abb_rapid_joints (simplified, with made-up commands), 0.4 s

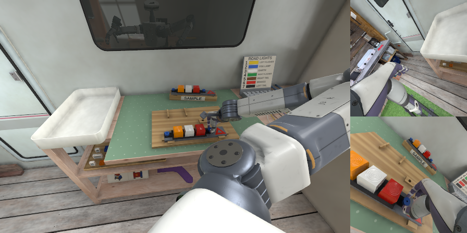R joints 59 135 -98 127 40 -33 80, 203 -614 55, 1 -1 -100, 63 -78 1, 11, tips 15 29 124, 15 65 126, 7 45 70, -10 41 62, -21 41 56. L joints 89 14 -68 86 53 -97 62, 625 2 258, 0 0 -100, -100 0 0, 96, tips 15 12 123, 21 -106 124, 4 -106 125, -13 -107 122, -28 -104 102. Torso joints 649. Base. Head -59 39. Camera 94 -74 552, 40 -67 -63, -86 -52 0
T_ROB_R: MoveAbsJ [59.2,134.6,-98.3,127.4,40.3,-33.3,79.9], v10, fine, tool0;
T_ROB_R: g_MoveTo 11.0;
T_ROB_R: Set_thumb [15.1,29.0,124.4];
T_ROB_R: Set_index [15.3,65.4,125.5];
T_ROB_R: Set_middle [6.7,44.8,69.7];
T_ROB_R: Set_ring [-10.1,41.3,62.3];
T_ROB_R: Set_little [-21.5,40.5,56.4];
T_ROB_L: MoveAbsJ [89.3,14.3,-67.5,85.7,52.6,-96.8,61.8], v10, fine, tool0;
T_ROB_L: g_MoveTo 96.0;
T_ROB_L: Set_thumb [15.1,12.0,123.1];
T_ROB_L: Set_index [21.1,-105.7,124.2];
T_ROB_L: Set_middle [4.0,-106.2,125.3];
T_ROB_L: Set_ring [-12.5,-106.9,121.6];
T_ROB_L: Set_little [-28.1,-104.4,102.2];
Set_torso [648.8];
Set_base [0.0,0.0,0.0];
Set_head [-58.8,38.7];

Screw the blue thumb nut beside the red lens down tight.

T_ROB_R: MoveAbsJ [59.2,134.6,-98.2,127.4,40.3,-33.3,80.0], v10, fine, tool0;
T_ROB_R: g_MoveTo 12.7;
T_ROB_R: Set_thumb [3.1,29.3,124.4];
T_ROB_R: Set_index [26.8,65.3,125.4];
T_ROB_R: Set_middle [6.7,44.7,68.8];
T_ROB_R: Set_ring [-10.2,41.3,61.9];
T_ROB_R: Set_little [-21.4,40.6,56.0];
Set_base [0.0,0.1,0.0];
